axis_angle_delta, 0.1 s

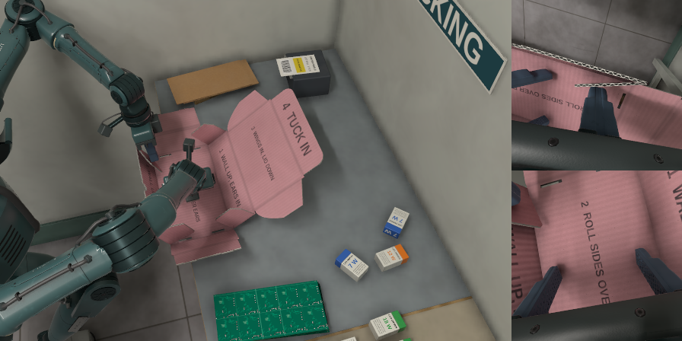R 477 144 768, 1 50 -86, 100 -1 0, 94. L 408 236 807, 10 -18 -98, 0 98 -18, 0. Base. Camera 439 -626 1821, 16 58 -80, 96 -28 -1

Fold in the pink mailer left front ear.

right position: -0.1 0.1 -1.3; rotation: -0.50 -0.87 0.00 1.2; gripper: 9.4
left position: 0.4 3.0 3.6; rotation: -0.01 -0.99 0.16 9.5
base: 0.0 0.0 0.0
